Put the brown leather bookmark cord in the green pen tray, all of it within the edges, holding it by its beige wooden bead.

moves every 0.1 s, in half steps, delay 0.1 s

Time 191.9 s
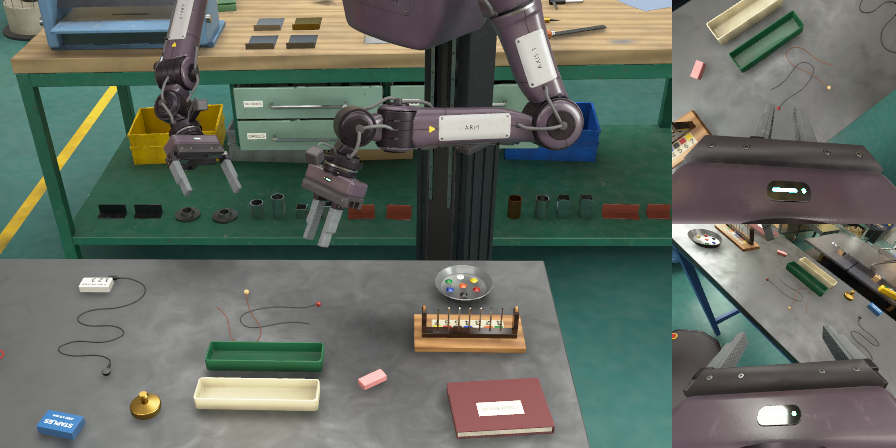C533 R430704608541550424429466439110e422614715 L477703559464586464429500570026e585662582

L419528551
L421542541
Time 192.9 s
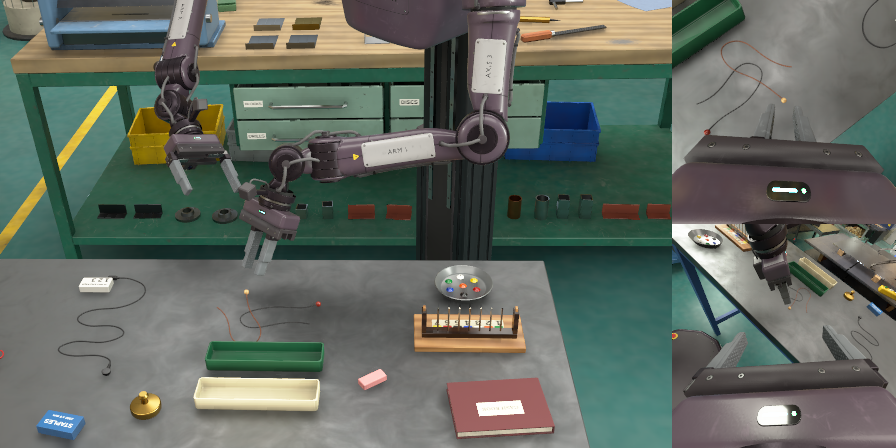C533 R430704608541550424429465439110e422614715 L450726568464586464430500571026e559664580

hold
hold
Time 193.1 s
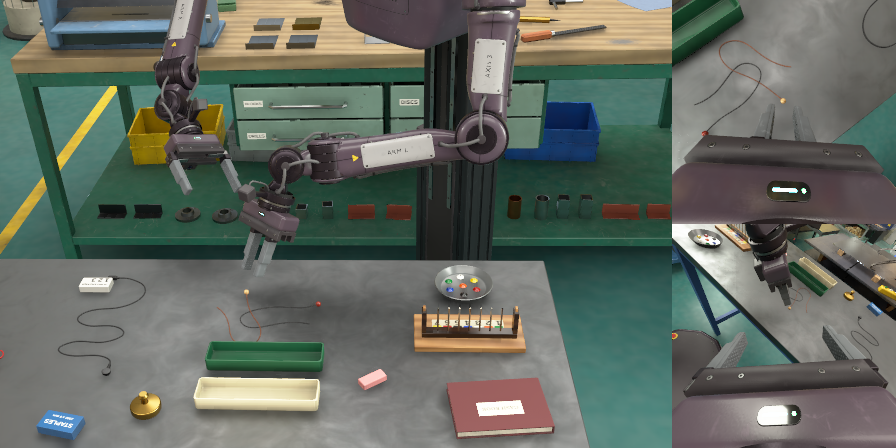C533 R430704608541550424429465439110e422614715 L450726568464586464430500571026e559664580

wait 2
L506498498
hold
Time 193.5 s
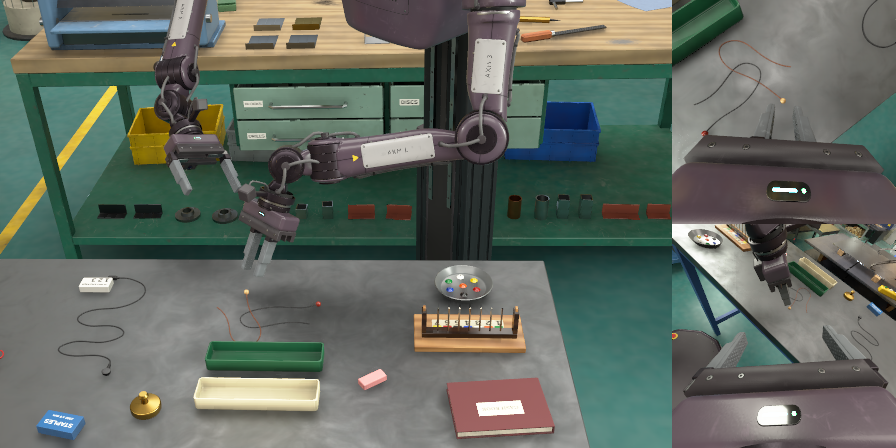C533 R430704608541550424429466439110e422614715 L450726568464586464430500571026e560664580

hold
hold
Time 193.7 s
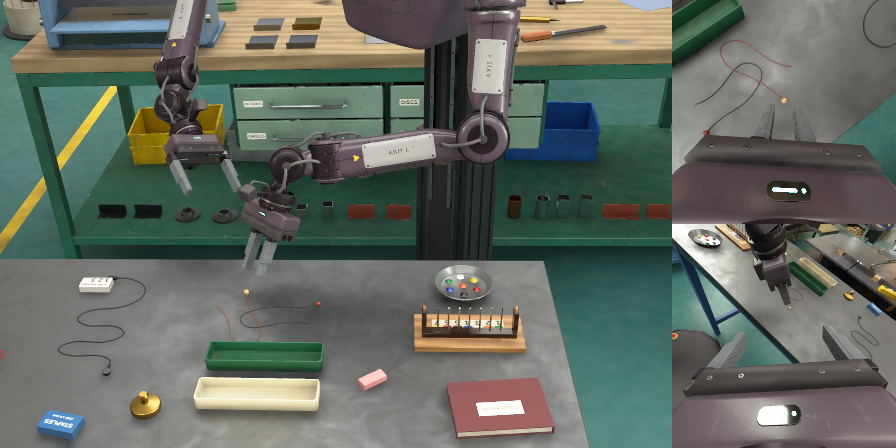C533 R430704608541550424429466439110e422614715 L451726568464586464430500571026e560664580

L496504494
L491512487
